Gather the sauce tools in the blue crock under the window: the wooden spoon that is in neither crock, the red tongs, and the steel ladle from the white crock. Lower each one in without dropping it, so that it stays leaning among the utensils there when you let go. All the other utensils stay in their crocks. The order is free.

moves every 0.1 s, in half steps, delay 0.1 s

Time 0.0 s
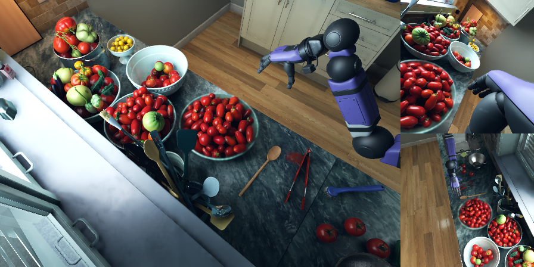C560 R560640384501600500422501563093t515490622i521603619m504605623r487605619l472601598e624646325

hold
R500496500
R500484500e500484500
R500470500e500468500
R500456500e500456500
R500448500e498452502
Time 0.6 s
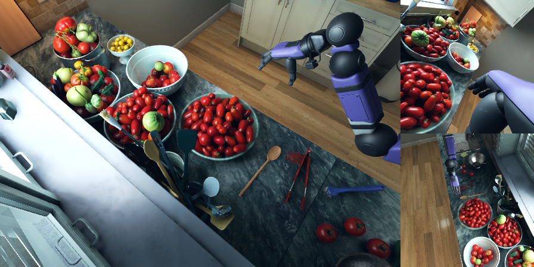C560 R560636384501600500422501563093t515490622i521603619m504605623r487605619l472601598e624642325

R500446500e498452502
R500454500e500456502
R500460500e500458500
R500458500e500458500
R500458500e500458500
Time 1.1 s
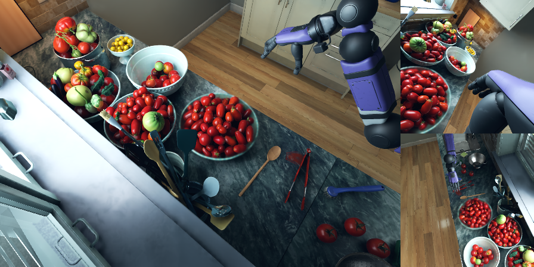C560 R560623384501600500422501563093t515490622i521603619m504605623r487605619l472601598e623630325

R500458500e500458500
R500460500e500458500
R500462500e502460498
R500472500e504466496
R500486500
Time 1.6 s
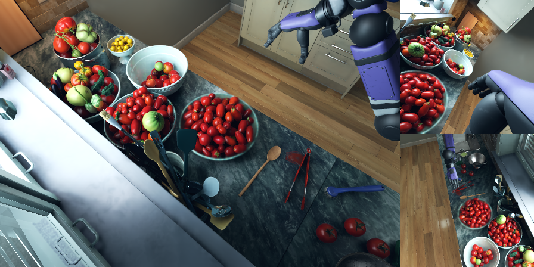C560 R560612384501600500422501563093t515490622i521603619m504605623r487605619l472601598e623619325

hold
hold
hold
hold
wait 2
Ri501500500m501500500r500487503l500496502
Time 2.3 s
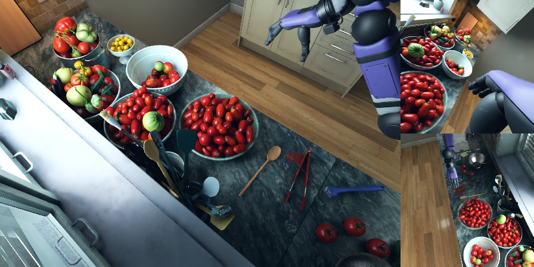C560 R560612384501600500422501563093t515490622i521603619m504605623r487605619l472601598e624617325

Ri502500500r500461499l501477507
Rm502500500r502436478l506450499
Rr503443462l509442480
Ri501500500r503466461l508455468
Rr501488476l505479474
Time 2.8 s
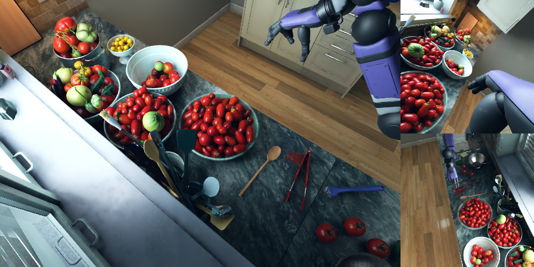C560 R560612384501600500422501563093t515490622i523603619m506605623r489544603l476554600e624617325

Rr501496490l502494489
Rt500503500i500498501m500498500r501499496l502498493
R500508498502500502500t500505500i500496501m500495500
R497520494504500502500t500505500
R497544488508498503500m500496500
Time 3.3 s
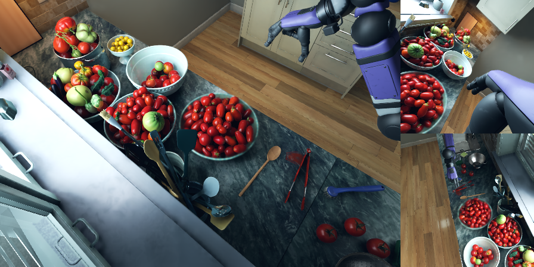C560 R560613384500600501422500563093t515494622i524600620m506602623r492532578l481532571e624617324

R496562482513496507500
R497584474515496508500t500502500i500498501m500498500
R494594468517496510500t500501500i500499501m500499500
R498602462519496510500
R503602459519496508500t500499500
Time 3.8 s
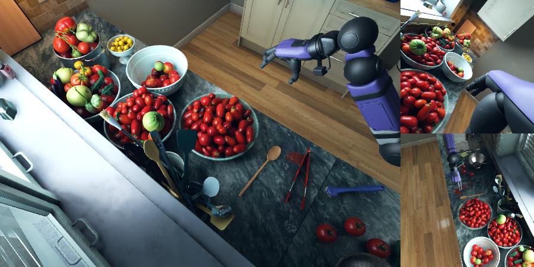C560 R559632378494599513421487559087t515497622i524598621m506599623r492532578l481532571e631633313

R509600455517496506500
R512594448515494504500
R517590442512494501500
R523586437510494499500
R524580431508494497500
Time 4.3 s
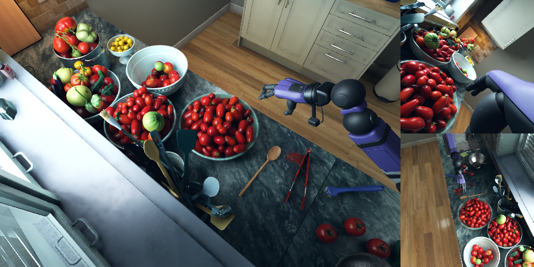C560 R562657365489596526418476553088t515496622i524598621m506599623r492532578l481532571e647650295

R528576428507496493500
R530572426505496491500
R531570424505496489500
R535568423503496490500
R533566420503496490500
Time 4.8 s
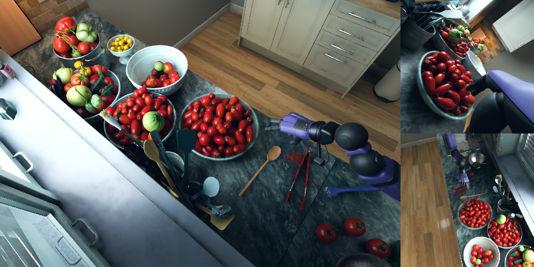C560 R570676346494595531415479548088t515496622i524598621m506599623r492532578l481532571e662658279

R537564421503496488500
R535560419500496486500
R535560419500496486500
R537560417500496486500
R539560417500498486500
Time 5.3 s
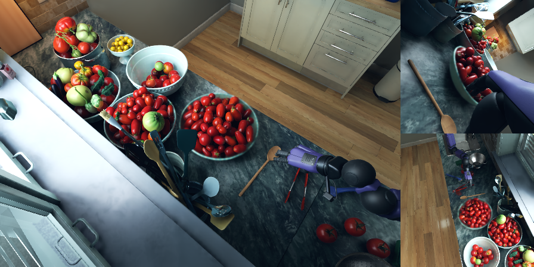C560 R580693325503594533411488544088t515496622i524598621m506599623r492532578l481532571e675660271

R537558417500498486500
R535558423500498486500
R532558432501496488500
R524554449499498490500
R518550466499498492500
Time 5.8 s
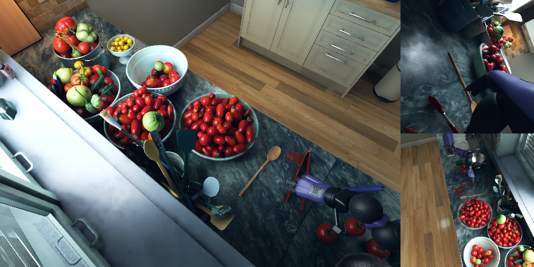C560 R590708305513593534409498542088t515496622i524598621m506599623r492532578l481532571e683660270

R508538481
R503526492
R498514498
hold
R500500500
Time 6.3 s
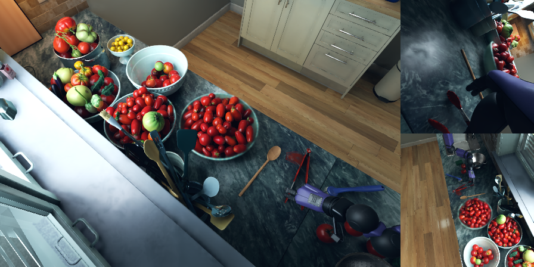C560 R592715302516593534409500541088t515496622i524598621m506599623r492532578l481532571e685660271

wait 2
R500504500
R500512502
R500524504
R500534504500502500500
R500536502
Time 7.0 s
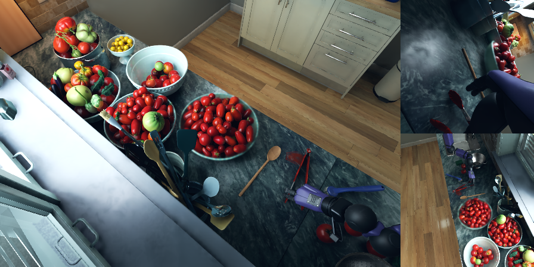C560 R592718302516593534409500541088t515496622i524598621m506599623r492532578l481532571e685660271

R500534502
R500530502
R500524502
R500514500
R500510500
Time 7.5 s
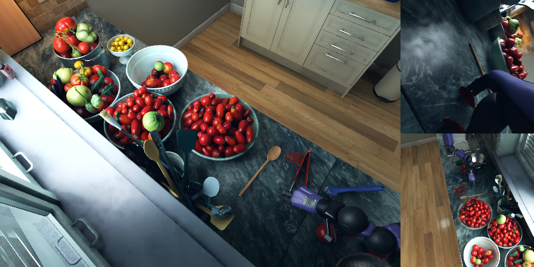C560 R592726303516593534409500542088t515496622i524598621m506599623r492532578l481532571e685660271

hold
hold
hold
R500496500t500505500i500495501m500495500
R502492500
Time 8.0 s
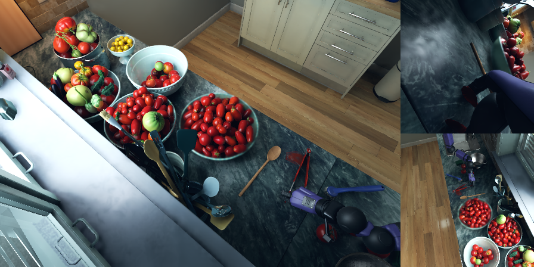C560 R592727303516593534409500542088t515495622i524598621m506599623r492532578l481532571e685660271

Rt500505500m500495500
R500498500t500505500i500497501m500495500
Rt500505500m500495500
Rm500495500
Rt500504500i500502500m500495500
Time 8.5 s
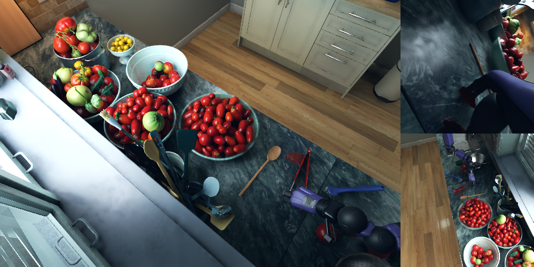C560 R592726303516593534409500542075t515503622i524593622m506591623r492532578l481532571e685660271

Rm500495500
Rt500499500m500495500
Rt500498500m500495500
Rt500499500m501500500
Rt501510500i500495501m500496499r500499498l501500499
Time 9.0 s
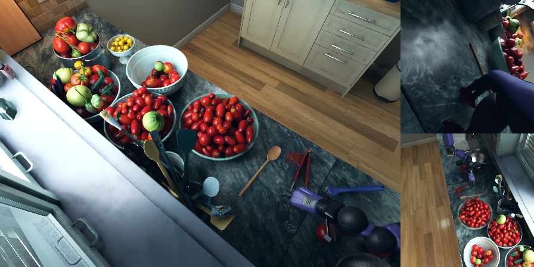C560 R592726303516593534409500542071t515504622i524595622m506584623r492532578l481532571e685660271

Rt501522499i499490502m500491499r500499496l502499496
Rt502529496i499486502m500486497
Rt501523496m500487497r500499496l502499496
Rt500515496i500490500m500485496r500499496l502499496
Rt500507498i500492500m499487497r500499496l501499496
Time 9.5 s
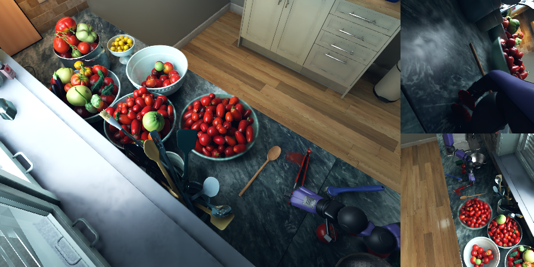C560 R592727303516593534409500542034t516528620i523581624m506574621r492530574l483531566e685660271

Rt500505499i500493500r500499496l501499496
Rt500511497i500490498m500488498r500499496l501500496
Rt501516495i500487497m500486498r500499496
Rt501517495i499488497m500486498r500499496l501500497
Rt500509498i500494499m499491499r500499496l500500498
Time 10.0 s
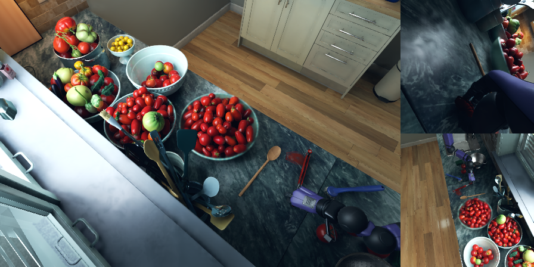C560 R592727303516593534409500542008t516539617i523565622m506558619r492529569l484530560e685660271

R500496500t499499502i500501501m500497500r500500496l500500498
R500494500t499499501m500495499r500500496
R500490500m500496499l500501499
R500484500t499503499i500499500m500495499r499500497
R500474500t499505499i500498500m500494499
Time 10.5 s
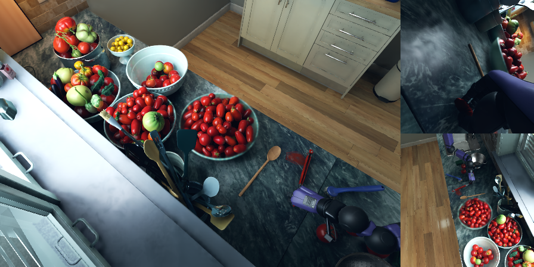C560 R592725303516593534409500542009t515536620i523564622m506557621r492528564l483531556e685660271

R500464500t500507498i500497499
R502456500t500509497i500497499m499493497
R500452500t500511496i500496499m499492496
R500460500t501513495i500496499m499490495
R500472500t501514494i500495499m499489494
